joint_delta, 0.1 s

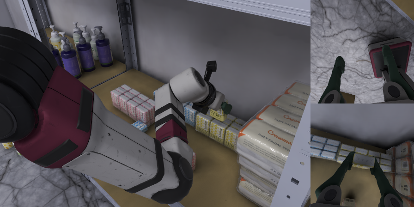R joints 6 35 90 2 -65 -129, 469 -535 147, 51 -49 -71, -69 -73 0, 35. L joints 10 -10 104 -10 -113 1, 372 212 76, 0 0 -100, 0 -100 0, 100. Torso joints 542. Camera -157 -387 634, 80 5 -60, 2 -100 -6

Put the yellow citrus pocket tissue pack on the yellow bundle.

R514533420541569483499 L500500500499500500500
